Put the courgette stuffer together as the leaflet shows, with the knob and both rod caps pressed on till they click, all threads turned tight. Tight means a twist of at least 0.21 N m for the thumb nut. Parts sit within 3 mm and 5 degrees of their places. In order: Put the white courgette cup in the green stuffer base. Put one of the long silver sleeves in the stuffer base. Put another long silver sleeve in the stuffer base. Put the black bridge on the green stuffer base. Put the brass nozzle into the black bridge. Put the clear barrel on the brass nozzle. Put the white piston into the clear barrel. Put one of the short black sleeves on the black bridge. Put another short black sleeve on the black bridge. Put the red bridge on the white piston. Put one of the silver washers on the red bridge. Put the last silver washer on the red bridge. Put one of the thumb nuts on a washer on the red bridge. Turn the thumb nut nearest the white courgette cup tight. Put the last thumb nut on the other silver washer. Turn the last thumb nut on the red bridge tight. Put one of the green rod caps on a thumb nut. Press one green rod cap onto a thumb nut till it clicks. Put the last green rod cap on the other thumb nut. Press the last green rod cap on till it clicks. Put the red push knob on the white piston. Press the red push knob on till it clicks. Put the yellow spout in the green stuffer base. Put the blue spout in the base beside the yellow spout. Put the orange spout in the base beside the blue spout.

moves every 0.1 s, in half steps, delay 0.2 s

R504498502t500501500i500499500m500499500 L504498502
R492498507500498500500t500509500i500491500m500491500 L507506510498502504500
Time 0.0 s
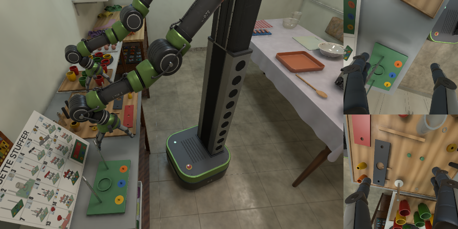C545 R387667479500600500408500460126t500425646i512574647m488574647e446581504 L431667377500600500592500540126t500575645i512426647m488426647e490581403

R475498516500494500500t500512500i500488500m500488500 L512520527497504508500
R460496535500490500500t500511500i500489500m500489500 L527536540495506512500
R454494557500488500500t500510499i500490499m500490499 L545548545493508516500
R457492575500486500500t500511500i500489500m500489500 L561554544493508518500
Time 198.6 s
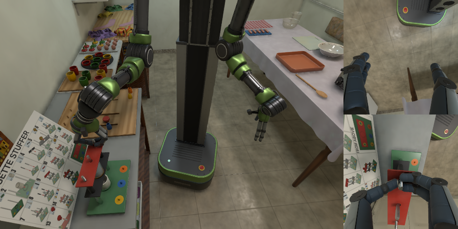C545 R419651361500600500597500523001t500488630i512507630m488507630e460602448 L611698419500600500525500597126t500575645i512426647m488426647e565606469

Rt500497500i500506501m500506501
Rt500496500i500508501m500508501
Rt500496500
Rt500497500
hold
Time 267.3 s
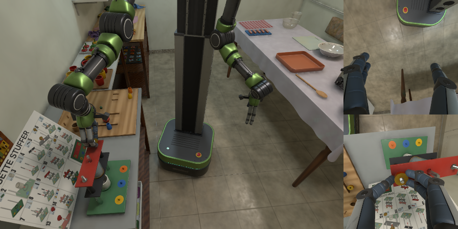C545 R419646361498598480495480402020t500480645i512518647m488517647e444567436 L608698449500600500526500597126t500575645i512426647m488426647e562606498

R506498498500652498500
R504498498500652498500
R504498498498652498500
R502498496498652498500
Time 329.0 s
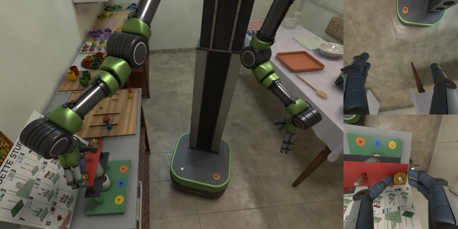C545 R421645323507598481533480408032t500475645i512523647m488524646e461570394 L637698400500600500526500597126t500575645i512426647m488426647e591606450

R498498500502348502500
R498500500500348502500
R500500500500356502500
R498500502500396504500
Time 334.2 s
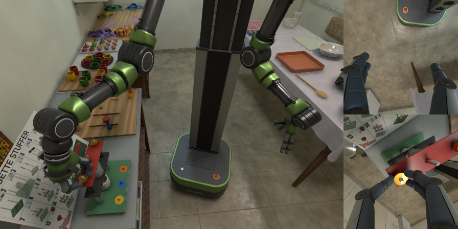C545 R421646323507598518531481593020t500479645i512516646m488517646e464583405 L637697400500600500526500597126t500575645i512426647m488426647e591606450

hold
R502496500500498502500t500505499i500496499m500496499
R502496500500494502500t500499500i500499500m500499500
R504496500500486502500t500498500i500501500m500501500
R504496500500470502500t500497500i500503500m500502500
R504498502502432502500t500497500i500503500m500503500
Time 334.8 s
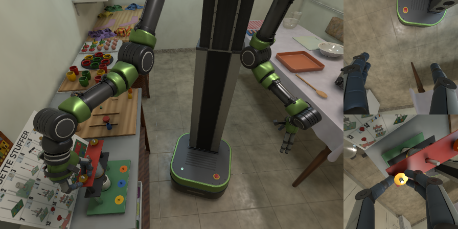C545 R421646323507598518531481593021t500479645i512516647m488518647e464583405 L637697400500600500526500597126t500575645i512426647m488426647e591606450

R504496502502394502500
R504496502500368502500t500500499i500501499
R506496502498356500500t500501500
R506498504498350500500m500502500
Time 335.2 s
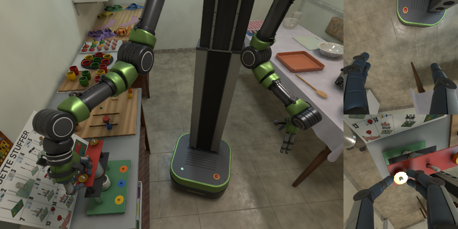C545 R421645323498598520492480598028t500475645i512520647m488521647e463582404 L637698400500600500526500597126t500575645i512426647m488426647e591606450

R506496504498350498500i500501500
R504496504498350498500i500503500
R504496504500350498500t500499500
R504498504500350498500
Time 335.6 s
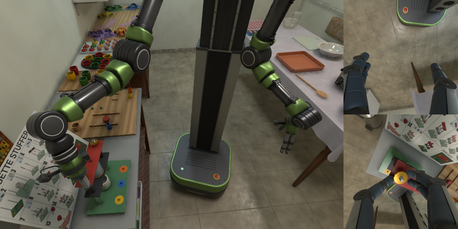C545 R422645323485598514429480568028t500476645i512521646m488522647e461579402 L637698400500600500526500597126t500575645i512426647m488426647e591606450

R504496506500350498500
R504496506500350498500m500501499
R501496508500350498500
R502498506500350498500m500501500
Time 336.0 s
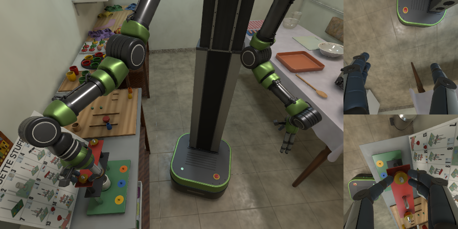C545 R421645324480598498402480492031t500475645i512523646m488523647e458572397 L637698400500600500526500597126t500575645i512426647m488426647e591606450

R502496506502350498500
R502498506502350500500
R500496506502350500500
R498498506502348500500
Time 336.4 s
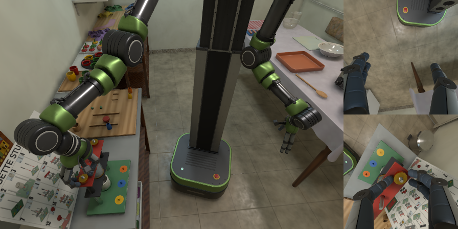C545 R421645324488598484441480422031t500475645i512524646m488524646e458568393 L637698400500600500526500597126t500575645i512426647m488426647e591606450

R498496504502348500500
R498498504502348502500
R498498502502350502500
R498498502500350502500
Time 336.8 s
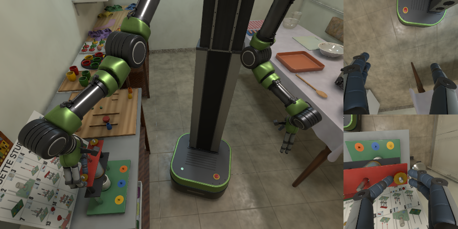C545 R421645324504598480519480404031t500475645i512524646m488524647e460570393 L637698400500600500526500597126t500575645i512426647m488426647e591606450

R498498500500350502500
R500500500500350502500
R500500500500358502500
R498500502500396504500
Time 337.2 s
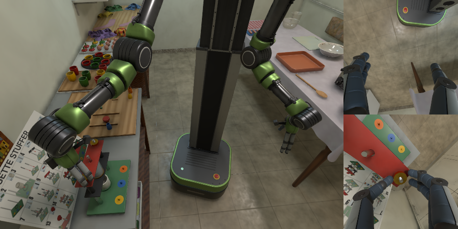C545 R421645323518598490584480451031t500475645i512524646m488524647e464576398 L637698400500600500526500597126t500575645i512426647m488426647e591606450

hold
R500498502500476502500
hold
hold
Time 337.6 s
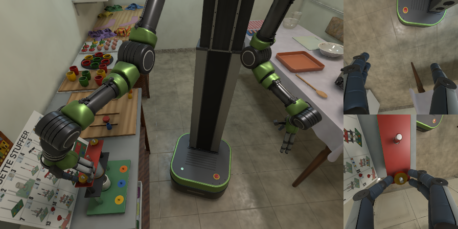C545 R420645323519598502598481511032t500475645i512524646m488524647e465581402 L637698400500600500526500597126t500575645i512426647m488426647e591606450

hold
hold
R502498502500502500500t500504500i500496500m500495500
R502500502
R500500502500506500500i500496500m500495500
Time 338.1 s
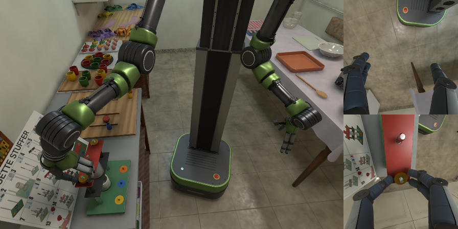C545 R420645323519598503597481514032t500475645i512524646m488524647e466581402 L637698400500600500526500597126t500575645i512426647m488426647e591606450

R500500502500508500500t500499500i500496500m500495500
R502498504500516500500i500496500m500495500
R502498504500528500500i500501500m500495500
R502498504500564500500t500503499i500498499m500498499
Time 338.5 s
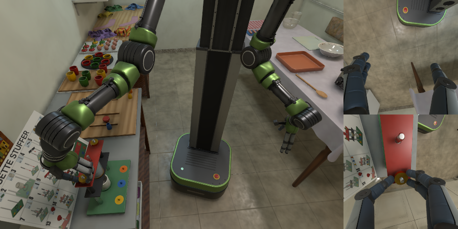C545 R420646323519598502598481511025t500477645i512520647m488519647e465581401 L637698400500600500526500597126t500575645i512426647m488426647e591606450

R502498506500602500500t500508498i500496498m500496498
R502498506500632500500t500509498i500495499m500495498
R504498506500644500500t500506499i500497499m500495498
R504498506500648500500m500494498
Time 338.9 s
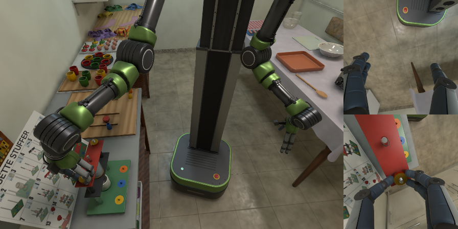C545 R421646323519598495594480473022t500478645i512517646m488518647e465579400 L637698400500600500526500597126t500575645i512426647m488426647e591606450

R506498506502650500500t500507498i500497499m500493497
R506498506502650500500t500508498i500496499
R506498506502650500500t500507498i500497499m500494498
R508498507502650500500t500508498i500496499m500493498
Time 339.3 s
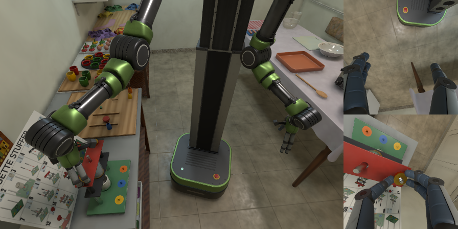C545 R421646324509598482544480412021t500478645i512517645m488517646e462573395 L637698400500600500526500597126t500575645i512426647m488426647e591606450

R508496505502650500500t500509497m500492497
R508496503502650498500t500506498i500498499m500494498
R508496501500650498500t500506498i500497499m500493498
R506496500500650498500t500507498i500496499m500492497
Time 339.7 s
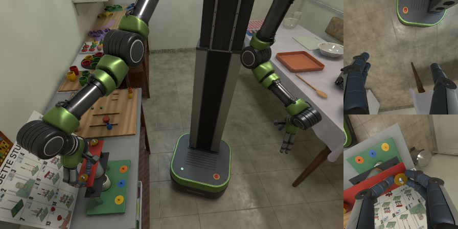C545 R421646324492598482464480409021t500479645i512517646m488518647e459567392 L637698400500600500526500597126t500575645i512426647m488426647e591606450

R506498500500650498500t500508498
R506496498500650498500i500495499m500491497
R506498498500650498500t500509497i500495498
R504496498498650498500
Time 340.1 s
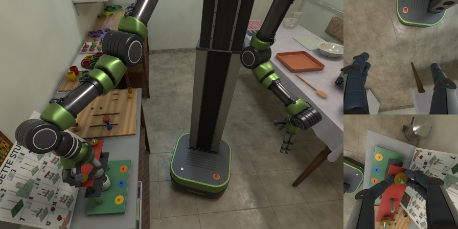C545 R421646323481598493408480466021t500479645i512517646m488518647e457569394 L637698400500600500526500597126t500575645i512426647m488426647e591606450

R502496498498650498500i500494498m500490497
R502496498498650500500t500508498
R502496498500650500500
R500496498498650500500t500506498i500495499m500492497
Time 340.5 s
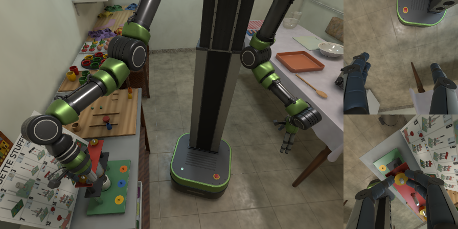C545 R421646323483598509413480546020t500480644i512517646m488518647e459575399 L637698400500600500526500597126t500575645i512426647m488426647e591606450

R500496500498650500500t500505499i500496499
R498496500498650500500t500506498i500495498
R498496500498642500500t500508497m500491497
R500498500498604502500t500509497i500494498
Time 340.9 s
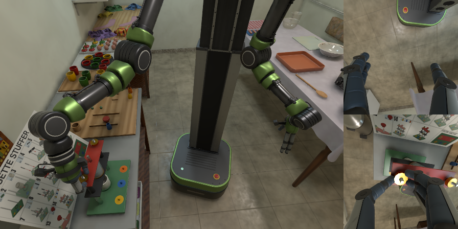C545 R421646323496598519476480595021t500479645i512517646m488518647e462581404 L637698400500600500526500597126t500575645i512426647m488426647e591606450

hold
R502496500
hold
R502496500500502500500
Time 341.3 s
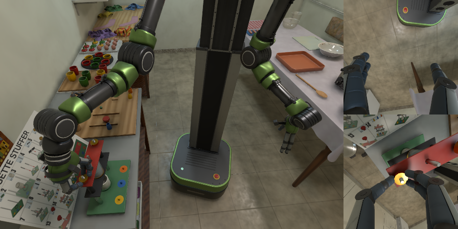C545 R421646323506598518530481593020t500480645i512517646m488518646e464583405 L637698400500600500526500597126t500575645i512426647m488426647e591606450

hold
hold
Rt500504499i500497499m500495499
R502496500500496500500t500499500i500499500m500499500
R504496500500486500500t500498500i500501500m500501500
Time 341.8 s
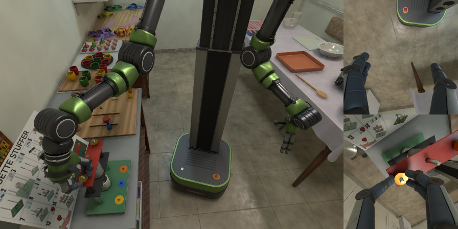C545 R421646323506598518531481593020t500480645i512517646m488518647e464583405 L637698400500600500526500597126t500575645i512426647m488426647e591606450

R504496500502470500500t500497500i500502500m500502500
R506498502502432500500t500497500i500503500m500503500
R506498502502396500500t500498500m500502499
R506498504500370500500t500500499i500501499
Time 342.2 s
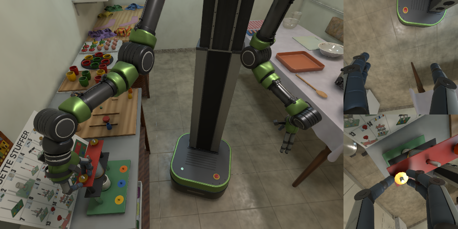C545 R421645323504598518522481596025t500477645i512520646m488520647e464583405 L637698400500600500526500597126t500575645i512426647m488426647e591606450

R506496504498358500500t500501500i500502500m500503500
R506496504498354498500t500500501
R504496502498354498500t500499501m500502500
R504496502498354498500
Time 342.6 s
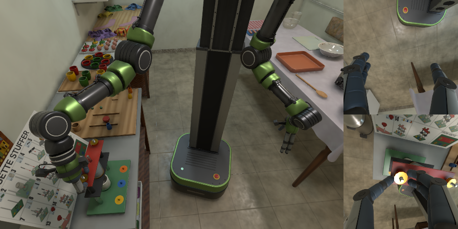C545 R421646323491598518455480587028t500477644i512522646m488523647e462581404 L637698400500600500526500597126t500575645i512426647m488426647e591606450

R504496504498354498500t500499500i500501500
R504496506500354498500
R504498506500352498500i500501500
R504498506500352498500
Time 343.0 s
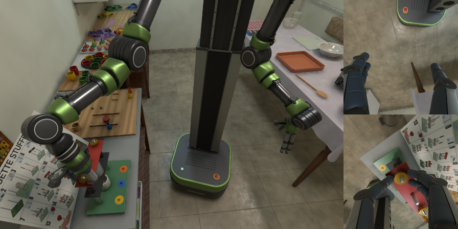C545 R421645323481598505406480526030t500476645i512523646m488524647e459576400 L637698400500600500526500597126t500575645i512426647m488426647e591606450

R504498506500354498500
R504496506500354498500
R502496506502354500500
R502496506502354500500
